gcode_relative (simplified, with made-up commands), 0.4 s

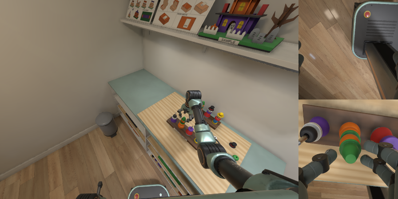R 558 -295 964, 0 0 -100, -70 -71 0, 35, tips 0 -25 145, 12 30 146, -12 25 146. L 124 250 806, 0 0 -100, -1 -100 0, 126, tips 0 75 145, 12 -74 147, -12 -74 147. Base. Camera 133 -4 1614, 70 -4 -71, -5 -100 0

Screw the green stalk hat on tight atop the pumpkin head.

T1 G91 G1 X-1.4 Y-0.8 Z-1.5 A0.0 B0.0 C47.7 S32.9
T1 M100 (index) 0.0 -2.9 0.4
